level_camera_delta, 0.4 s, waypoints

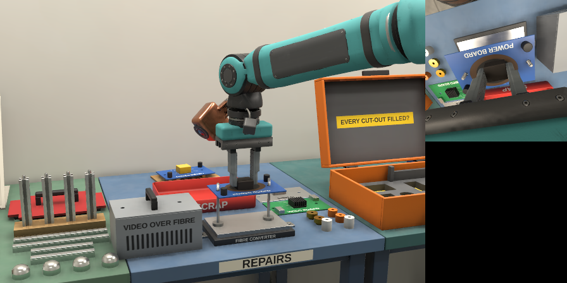R 65 335 1087, 0 100 0, -95 0 -30, 35. Camera 454, 0 23 97, 100 0 0

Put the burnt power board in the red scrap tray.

R476466547500500501490
